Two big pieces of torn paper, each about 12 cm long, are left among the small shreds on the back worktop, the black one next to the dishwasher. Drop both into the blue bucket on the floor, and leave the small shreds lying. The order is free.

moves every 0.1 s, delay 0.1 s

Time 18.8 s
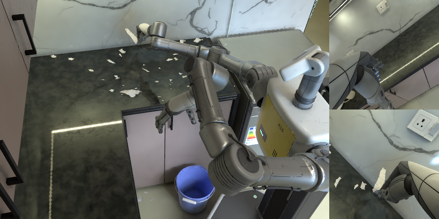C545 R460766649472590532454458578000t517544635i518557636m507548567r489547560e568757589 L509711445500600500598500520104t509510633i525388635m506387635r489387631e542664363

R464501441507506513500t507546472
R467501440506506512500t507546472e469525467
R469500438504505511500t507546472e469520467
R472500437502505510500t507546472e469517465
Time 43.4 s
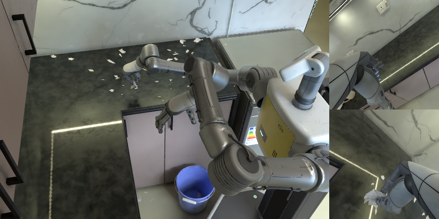C545 R455783581499599514400498502000t515528633i521539629m507550566r488547559e562767580 L509711445500600500598500520104t509510633i525388635m506387635r489387631e542663363

Rt502520495r500500501
Rt502520495
Rt502519494
R501498498501501500500t502519494
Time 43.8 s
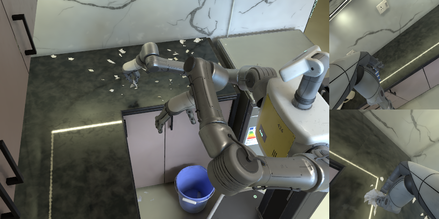C545 R455782581499599514400499502000t515528634i521540630m507549567r488547560e561767580 L509711445500600500598500520104t509510633i525388635m506387635r489387631e542663363

R497493482503501499500t502519494
R492488463505502499500t502519495
R488484449506502500500t502524493i503488493
R488483441505502501500t503529491i504484490
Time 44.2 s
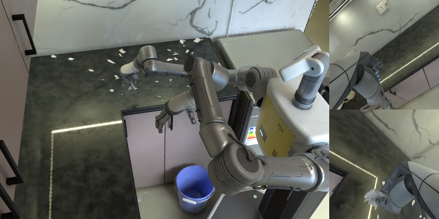C545 R452778568500598520400499505000t515528633i521540630m507549567r488547560e554767576 L509711445500600500598500520104t509510633i525388635m506387635r489387631e542664363

R491484438503502503500t503533488i504480486
R493485437501502505500t504537485i505477483
R496487437498502506500t505541482i507473479
R500489437497502507500t505543481i507472477
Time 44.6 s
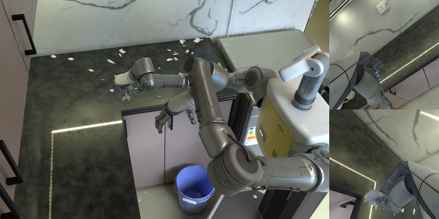C545 R448772541494597522401492508000t515528634i521540630m507549567r488547560e542769564 L509711445500600500598500520104t509510633i525388635m506387635r489387631e542663363

R505492437496502508500t505543481
R509496438495502508500t505543480
R516501438494502508500t505543480
R522505440494503508500t506543480
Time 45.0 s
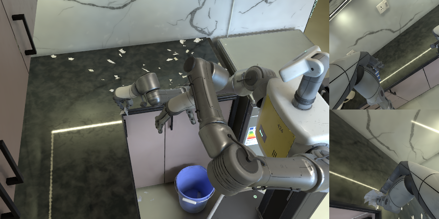C545 R451771514483597516403481513000t515528634i521540630m507549567r488547560e538777550 L509711444500600500598500520104t509510633i525388635m506387635r489387631e542663363

R528511444494503508500t506543480
R533517449495503508500t506543480e517527474
R539524455495504508500t506543480e525529479
R543528462495504507500t506543480e532530482
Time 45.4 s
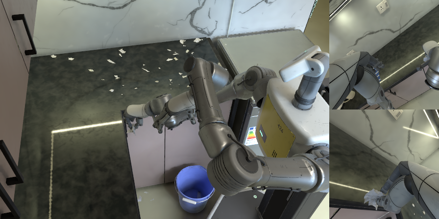C545 R464778491471595509407470520000t515528634i521540630m507549567r488547560e545789538 L509711444500600500598500520104t509510633i525388635m506387635r489387631e542663363

R545535469495504506500t506543480e539531486
R545539476496505506500t506543480e545528490
R545544483497506505500t506543480e549525495
R544546488498506503500t506543480e551521499
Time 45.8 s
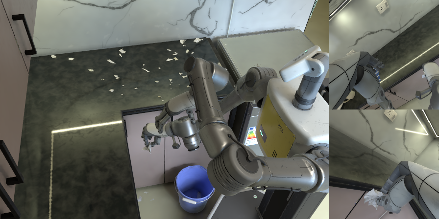C545 R483794480462593506412462529000t515528634i521540629m507549567r488547560e564802534 L509711444500600500598500520104t509510633i525388635m506387635r489387631e542663363

R542549493498507502500t506543480e550517501
R540551498499507502500t505541482i506474480e549513503
R537552502500508501500t504537485i505477483e546509504
R535553505500508499500t503530490i504484489m500501499r500500499e541505503
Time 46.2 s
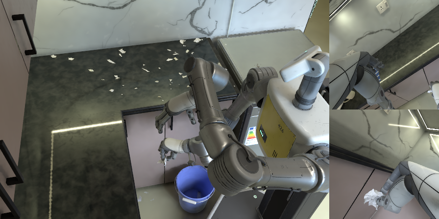C545 R500816479460591509417460539000t515528634i521540630m507549567r488547560e586808535 L509711444500600500598500520104t509510633i525388635m506387635r489387631e542663363

R532554508501508498500t502522494i502491495e536503502
R530555511502509497500t502520494i502492495e532503500
R527554514502509496500t502520494m500499501e527502498
R526555516502509495500t502521494r500500501e523501497
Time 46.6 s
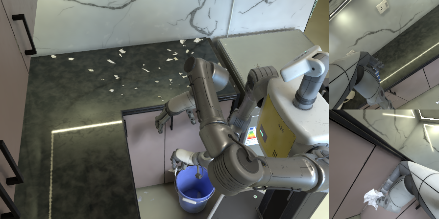C545 R513840484465592515421462549000t515528634i521540630m507549566r488547559e601809535 L509711444500600500598500520104t509510633i525388635m506387635r489387631e542663363

R524555518503509494500t502523493i502489494e518501496
R522554520503509493500t502527491i503485491e514501494
R521553522503509492500t503532489i504482488e511501493
R521553523502509492500t504536486i505479485e508501493
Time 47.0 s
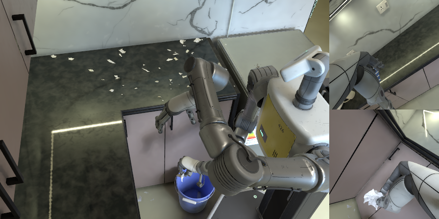C545 R523864493477594524425467558000t515528634i521539629m507548567r488547560e608809533 L509711444500600500598500520104t509510633i525388635m506387635r489387631e542663363

R520553524502509492500t505540483i506475481e505502493
R519552525502508492500t506544480i507472477e502502493
R519552527501507492500t506544480e501501494
R519552529500507492500t506544480e499501496
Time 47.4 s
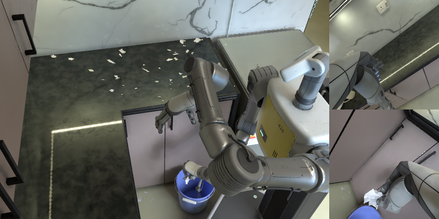C545 R532888504491596528429474566000t515528634i521540630m507548567r488547560e610810531 L509711444500600500598500520104t509510633i525388635m506387635r489387631e542663363

R519551530498505492500t506544480e497501499
R519549530497504493500t506544480e496500501
R520549532495503495500t506543480
R521548533493501497500t506543480
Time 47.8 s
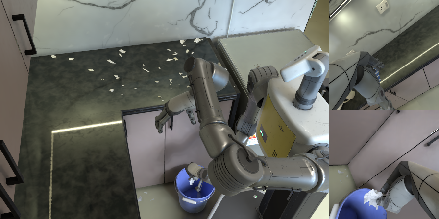C545 R541911518503597525432484571000t515528634i521540630m507548567r488547560e608810530 L509711444500600500598500520104t509510633i525388635m506387635r489387631e542664363

R520544532491499498500t506543480
R519540530490499500500t506543480
R517533526491498501500t506543480
R514525521492497502500t506543480
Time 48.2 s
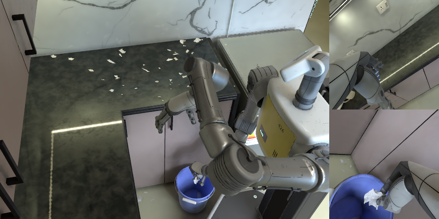C545 R549929530503599512430493571000t515528634i521540630m507548567r488547560e606809533 L509711445500600500598500520104t509510633i525388635m506387635r489387631e542664363

R508513512494498501500t506543480
R503503504t506543480
Rt505541482i506474479
Rt504534487i505480486m500501499r500500499
